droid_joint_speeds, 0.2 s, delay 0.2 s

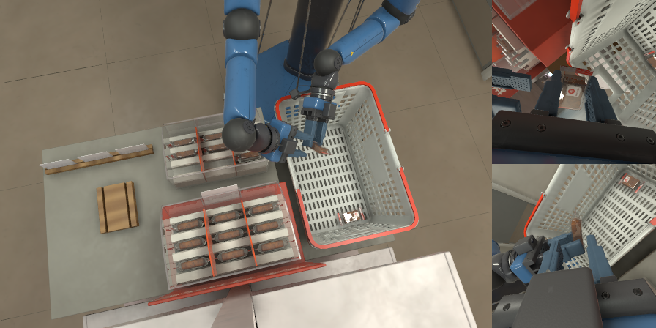R joints -28 44 62 52 -108 -42, 504 194 359, -46 61 -65, 86 12 -50, 36. L joints -20 -25 129 -46 -52 94, 461 214 293, 87 29 -39, -49 58 -65, 35. Torso joints 601. Base. Camera 828 198 1210, -23 -13 -96, -48 88 0

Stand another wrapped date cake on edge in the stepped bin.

[0.00, -0.01, 0.01, 0.00, 0.00, 0.00, 0.61, 0.00, 0.00, 0.01, 0.00, 0.00, 0.00, 0.64, 0.000, 0.000, 0.000, 0.00]
